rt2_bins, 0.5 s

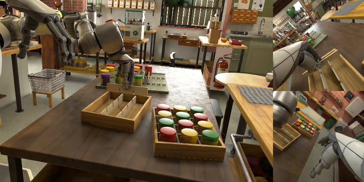R 616 -293 253, 0 0 -100, 100 0 0, 104, tips 9 -10 133, 25 112 135, 6 113 135, -11 113 131. L 743 44 94, 5 6 -100, -13 -99 -6, 0, tips 17 -43 134, 26 -57 135, 6 -57 135, -11 -47 60. Base. Camera 938 -800 365, -17 93 -32, 98 20 6

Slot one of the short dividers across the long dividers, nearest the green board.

0 128 128 128 128 128 128 0 128 128 128 128 128 128 128 128 128 128 128 128 128 121 125 128 126 134 255 128 128 127 128 128 128 128 128 128 128 128 128 128 128 128
